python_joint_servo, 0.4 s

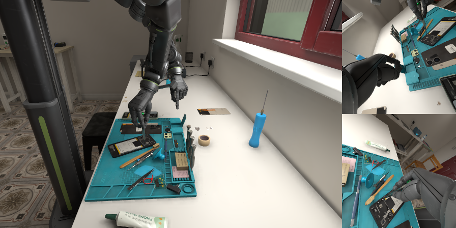R joints 65 40 -133 98 -106 71 33, 255 -296 850, 2 -4 -100, -78 -63 1, 3, tips 13 31 105, 20 45 106, 5 47 105, -8 35 52, -18 34 47. L joints 58 -2 -120 53 113 -18 -44, 421 -120 842, -6 0 -100, -13 99 1, 0, tips 28 -65 79, 24 -89 104, 5 -33 54, -8 -32 49, -18 -31 46. Torso joints 924. Base. Camera 189 -866 1180, 25 86 -45, 96 -26 2
right.servo_j([1.130, 0.697, -2.317, 1.716, -1.844, 1.244, 0.576])
right.gripper.move(0.003)
right.move_thumb(0.013, 0.031, 0.105)
right.move_index(0.020, 0.045, 0.106)
right.move_middle(0.005, 0.047, 0.105)
right.move_ring(-0.008, 0.035, 0.052)
right.move_little(-0.018, 0.034, 0.047)
left.servo_j([1.019, -0.040, -2.095, 0.926, 1.976, -0.319, -0.776])
left.gripper.move(0.000)
left.move_thumb(0.028, -0.065, 0.079)
left.move_index(0.024, -0.089, 0.104)
left.move_middle(0.005, -0.033, 0.054)
left.move_ring(-0.008, -0.032, 0.049)
left.move_little(-0.018, -0.031, 0.046)
torso.move(0.924)
base.move(0.000, 0.000, 0.000)

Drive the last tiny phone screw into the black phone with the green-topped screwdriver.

right.servo_j([1.119, 0.689, -2.315, 1.699, -1.843, 1.239, 0.572])
right.gripper.move(0.000)
right.move_thumb(0.013, 0.035, 0.104)
right.move_index(0.020, 0.043, 0.105)
right.move_middle(0.005, 0.046, 0.105)
right.move_little(-0.017, 0.034, 0.047)
left.move_index(0.024, -0.092, 0.102)
